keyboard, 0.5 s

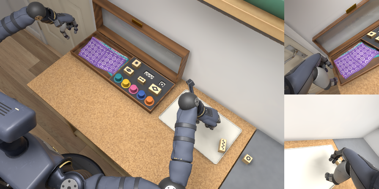R 288 983 443, 0 100 -1, 100 0 -3, 39, tips 15 20 125, 23 74 125, 6 74 126, -10 41 66, -22 39 60. L -326 913 874, 7 100 -5, -64 0 -77, 19, tips 15 -23 124, 15 -70 126, 6 -43 74, -10 -41 66, -21 -39 60. Base. Camera 1081, 2 86 51, 100 -2 0

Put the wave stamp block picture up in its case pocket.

R> d70 f11 s65 e12 L> x1
